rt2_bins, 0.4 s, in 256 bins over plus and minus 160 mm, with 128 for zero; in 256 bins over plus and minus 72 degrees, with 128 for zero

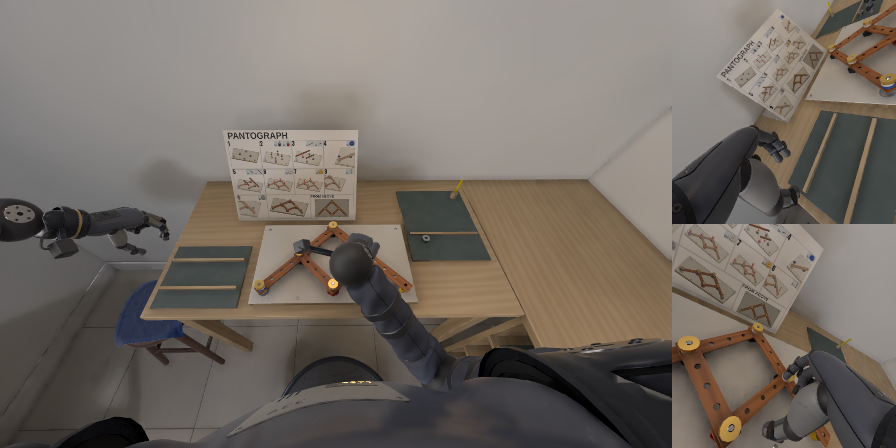R 392 -95 109, 0 0 -100, 89 -45 0, 45, tips 16 4 125, 15 84 125, 6 43 75, -10 40 66, -22 39 59. L 502 413 151, 0 0 -100, -74 68 0, 41, tips 15 -19 124, 24 -75 125, 6 -75 125, -10 -40 65, -21 -39 59. Base. Head -9 53. Camera 124 -11 641, 60 -9 -80, -15 -99 0

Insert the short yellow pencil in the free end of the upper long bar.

0 167 62 131 128 127 138 191 128 139 128 128 116 128 128 128 128 128 128 128 128 128 128 128 128 128 128 128 128 145 128 128 128 128 128 128 128 128 128 128 128 128 128 128 128 128 128 128 128 128
